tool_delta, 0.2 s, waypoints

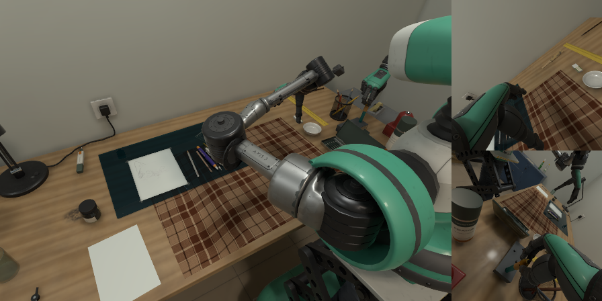R 627 600 953, -2 100 -1, -82 -2 -57, 9, tips 15 35 124, 24 58 125, 6 60 125, -10 43 56, -22 42 51. L 222 511 749, 0 100 0, 48 0 -88, 96, tips 15 12 123, 21 -106 124, 4 -106 125, -13 -107 122, -28 -104 102. Base. Camera 738, 1 68 73, 100 -1 0

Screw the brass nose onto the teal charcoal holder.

R502498501501498543491t503525489i497489496m499485492r500500500l501500500 L500500500 B500500500
